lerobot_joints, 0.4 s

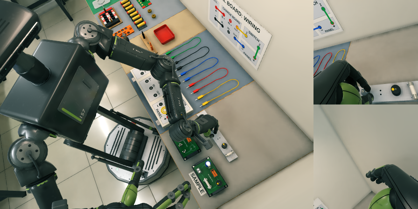R joints 46 44 -1 124 -105 74 -104, 465 -174 1278, 20 90 -39, 98 -16 13, 96, tips 15 -12 123, 21 106 124, 4 106 125, -13 107 122, -28 104 102. L joints 52 10 -69 83 10 -107 126, 550 68 869, 27 -10 -96, -42 -91 -3, 0, tips 15 -38 124, 17 -56 125, 6 -43 73, -10 -40 64, -21 -39 58. Torso joints 460. Camera 558 -192 1749, -30 34 -89, 94 29 -20
{"right_j1.pos": 45.7, "right_j2.pos": 44.5, "right_j3.pos": -0.7, "right_j4.pos": 123.5, "right_j5.pos": -105.4, "right_j6.pos": 74.0, "right_j7.pos": -104.1, "right_grip.pos": 100, "right_thumb_x.pos": 14.9, "right_thumb_y.pos": -12.0, "right_thumb_z.pos": 123.1, "right_index_x.pos": 21.1, "right_index_y.pos": 105.6, "right_index_z.pos": 124.2, "right_middle_x.pos": 3.9, "right_middle_y.pos": 106.3, "right_middle_z.pos": 125.3, "right_ring_x.pos": -12.5, "right_ring_y.pos": 106.7, "right_ring_z.pos": 121.6, "right_little_x.pos": -28.1, "right_little_y.pos": 104.3, "right_little_z.pos": 102.2, "left_j1.pos": 52.1, "left_j2.pos": 9.6, "left_j3.pos": -68.6, "left_j4.pos": 82.6, "left_j5.pos": 9.8, "left_j6.pos": -107.0, "left_j7.pos": 125.5, "left_grip.pos": 0, "left_thumb_x.pos": 15.3, "left_thumb_y.pos": -37.7, "left_thumb_z.pos": 123.7, "left_index_x.pos": 16.7, "left_index_y.pos": -56.2, "left_index_z.pos": 124.9, "left_middle_x.pos": 6.5, "left_middle_y.pos": -43.2, "left_middle_z.pos": 73.0, "left_ring_x.pos": -9.9, "left_ring_y.pos": -40.2, "left_ring_z.pos": 64.4, "left_little_x.pos": -21.3, "left_little_y.pos": -39.3, "left_little_z.pos": 58.0, "t1.pos": 460.0}

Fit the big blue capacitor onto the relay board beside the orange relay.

{"right_j1.pos": 45.7, "right_j2.pos": 44.5, "right_j3.pos": -0.7, "right_j4.pos": 123.5, "right_j5.pos": -105.3, "right_j6.pos": 74.0, "right_j7.pos": -104.1, "right_grip.pos": 100, "right_thumb_x.pos": 14.9, "right_thumb_y.pos": -12.0, "right_thumb_z.pos": 123.1, "right_index_x.pos": 21.1, "right_index_y.pos": 105.6, "right_index_z.pos": 124.3, "right_middle_x.pos": 3.9, "right_middle_y.pos": 106.3, "right_middle_z.pos": 125.3, "right_ring_x.pos": -12.6, "right_ring_y.pos": 106.7, "right_ring_z.pos": 121.6, "right_little_x.pos": -28.2, "right_little_y.pos": 104.3, "right_little_z.pos": 102.2, "left_j1.pos": 54.8, "left_j2.pos": 11.9, "left_j3.pos": -68.1, "left_j4.pos": 82.8, "left_j5.pos": 18.3, "left_j6.pos": -104.6, "left_j7.pos": 109.3, "left_grip.pos": 20, "left_thumb_x.pos": 15.0, "left_thumb_y.pos": -22.5, "left_thumb_z.pos": 124.0, "left_index_x.pos": 15.0, "left_index_y.pos": -70.8, "left_index_z.pos": 125.4, "left_middle_x.pos": 6.5, "left_middle_y.pos": -43.1, "left_middle_z.pos": 73.3, "left_ring_x.pos": -9.9, "left_ring_y.pos": -40.3, "left_ring_z.pos": 66.3, "left_little_x.pos": -21.1, "left_little_y.pos": -39.3, "left_little_z.pos": 58.9, "t1.pos": 460.0}
